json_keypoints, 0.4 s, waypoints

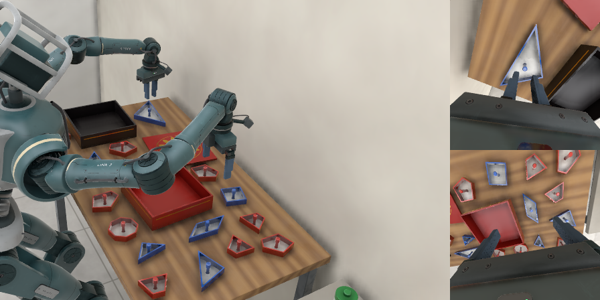R 499 -334 240, 0 1 -100, 0 -100 -1, 110. L 612 363 107, -1 -1 -100, -97 -25 1, 25. Base. Camera -200 -1360 1103, 48 68 -55, 85 -52 9
{"right": {"points": [498.4, -335.1, 360.3, 498.8, -269.3, 240.7, 499.0, -399.3, 239.9]}, "left": {"points": [612.3, 364.1, 226.6, 589.7, 357.5, 106.7, 633.7, 369.0, 106.4]}, "base": [0.0, 0.0, 0.000]}

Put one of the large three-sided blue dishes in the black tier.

{"right": {"points": [498.1, -334.6, 360.8, 498.5, -268.9, 241.2, 498.7, -398.9, 240.5]}, "left": {"points": [607.4, 371.1, 162.2, 585.4, 364.4, 42.3, 629.4, 376.0, 42.2]}}
